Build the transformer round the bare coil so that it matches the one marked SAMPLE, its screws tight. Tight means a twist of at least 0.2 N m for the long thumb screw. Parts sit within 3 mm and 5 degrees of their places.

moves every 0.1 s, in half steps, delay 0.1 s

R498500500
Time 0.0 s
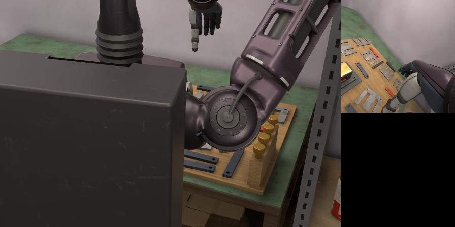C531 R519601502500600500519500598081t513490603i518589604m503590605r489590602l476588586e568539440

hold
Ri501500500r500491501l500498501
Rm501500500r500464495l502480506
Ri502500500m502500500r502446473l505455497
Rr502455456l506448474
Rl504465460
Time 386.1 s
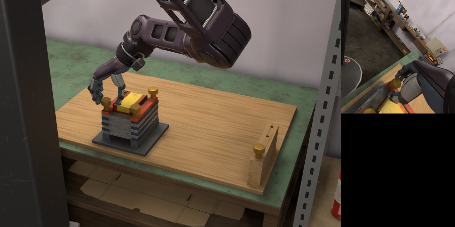C531 R465642502500600500401500512036t513515604i518564605m503564605r490563602l477566591e526581449

R510498463
R527500486
R523500515
R512502533
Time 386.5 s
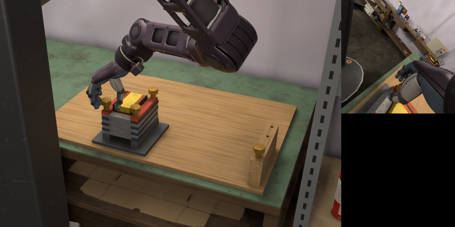C531 R468641496500600500401500512036t513515604i518564605m503564605r490569602l477566591e529579446

R506502538r500493499
R502502532
R487500519m499493499r500499500
R473500508i499497500m500494499
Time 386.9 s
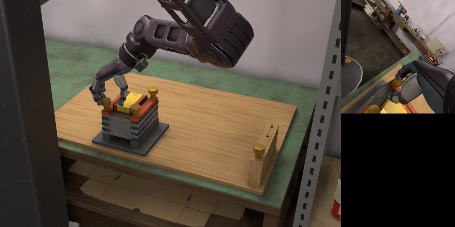C531 R468641502500600500401500512039t513515604i518567605m503566605r490563602l477566591e527580450

R476500501i499496500m500498500
Ri500499500m500501500
hold
hold
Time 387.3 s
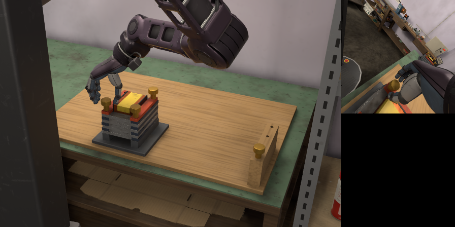C531 R465641502500600500401500512035t513515604i517563605m503563605r490564602l477566591e525581450

R500492500
R502484498
R514474493500502500500
R531468484500504500500
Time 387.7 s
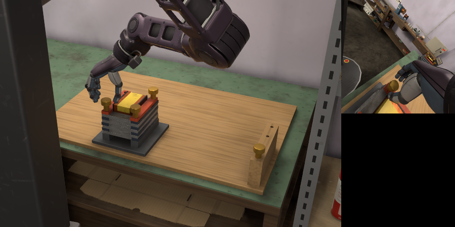C531 R465640502500600500401500512036t513515604i518563605m503564605r490564602l477566591e526580450

R558470471500506500500
R580474463500506500500
R599486456500508500500
R607500450500510500500
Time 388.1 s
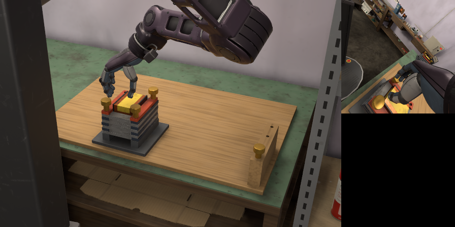C531 R480633496500600501401500517036t513515604i518563605m503564605r490564602l477566591e540571439

R609510448500510500500
R609516448498508500500
R611518450498510500500
R613514450500510500500
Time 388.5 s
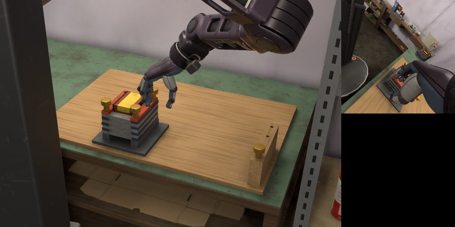C531 R500635486500600500403500522036t513515604i518563605m503564605r490564602l477566591e547563429

R613510448500510498500
R613506448500510498500
R615504448500510498500
R611504448500510500500
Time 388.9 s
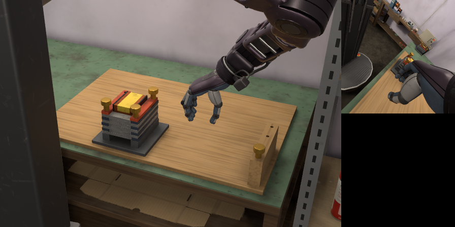C531 R525637475500600501405500530036t513515604i518563605m503564605r490564602l477566591e552552419

R601502454498508500500
R584502463498506500500
R560502473500504498500
R537502482500504498500
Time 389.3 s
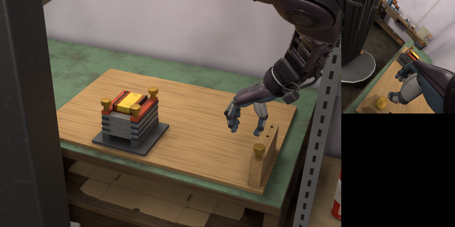C531 R549638464500600500407500536036t513515604i518563605m503564605r490564602l477566591e554548415

R517500491
hold
hold
hold
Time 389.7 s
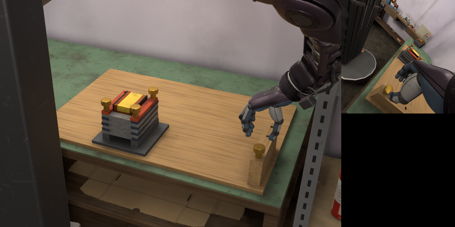C531 R552638462500600500407500538036t513515604i518563605m503564605r490564602l477566591e554548415

hold
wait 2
R500508502
R500518502
R498530502e491528514
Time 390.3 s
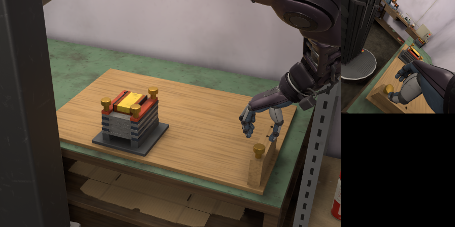C531 R553640463500600500407500538036t513515604i518563605m503564605r490564602l477566591e553550415

R498536502
R498532502
R498522500
R498510500
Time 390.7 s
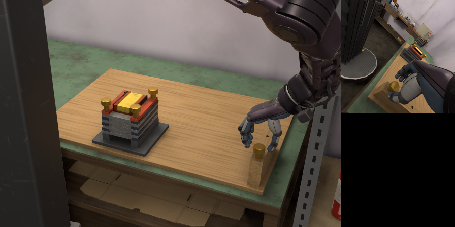C531 R553647463500600500407500538036t513515604i518563605m503564605r490564602l477566591e551556418

hold
hold
Rt500504500i500495500m500496500r500495500l500494500
hold
R498500500t500504500i500495500m500496500r500495500l500494500
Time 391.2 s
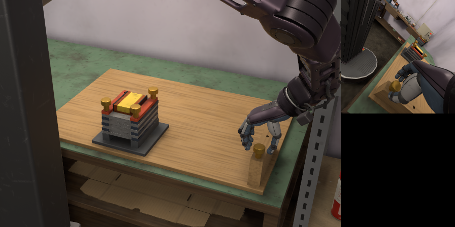C531 R553647463500600500407500538030t513518604i518560605m503561605r490560602l477562592e550556418

Rt500504500i500495500m500496500r500495500l500495500
Ri500495500m500496500r500495500l500495500
Rt500503500i500495500m500496500r500495500l500495500
Rt500504500i500495500m500496500r500495500l500495500
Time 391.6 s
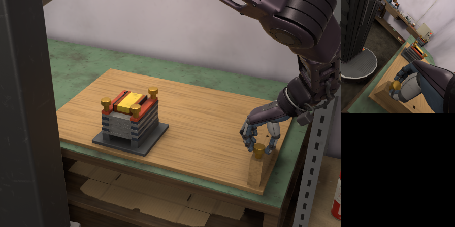C531 R553647463500600500407500538022t513521604i518555605m503556605r490555602l477556592e550556418

Ri500499500m500496500r500495500l500495500
Rt500499500m500495500r500495500l500495500
Rt500503499i500497499m500500499l500497500
Rt500508498i500494498m500500499
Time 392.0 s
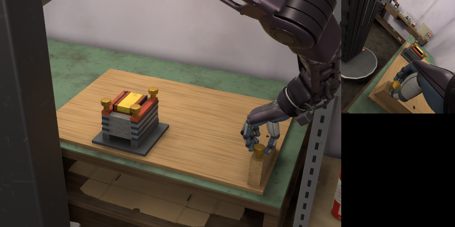C531 R553647463500600500407500538021t513521605i518554605m503554605r490549602l477550592e550556418

Ri500495499
Rm500499500
Rt501508499m500498500
Rt501508498i499494498m500497499
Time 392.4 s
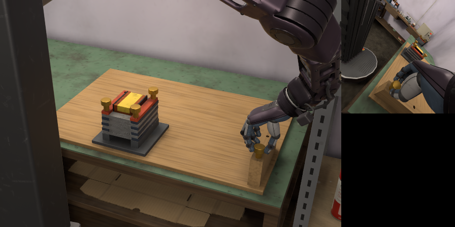C531 R553647463500600500407500538019t512523604i518553606m503555605r490549602l477550592e550556418

Rt501509498i499493498m500496499r500499500l500499500
hold
hold
R498486502t501510498
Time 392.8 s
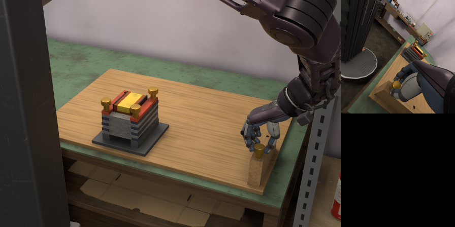C531 R553647463500600500407500538018t513523604i517553605m503554605r490548602l477549592e550556418

R498472502
R498450500
R498432500i500493498
R498418500t501511497i500492498
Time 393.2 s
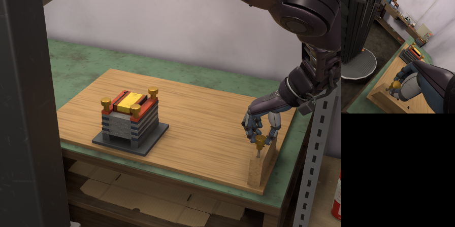C531 R553640463501600500407501538018t513523604i517553605m503554605r490548602l477549592e553551416

R498412500t501512497
R498404500
R498406502
R498424502
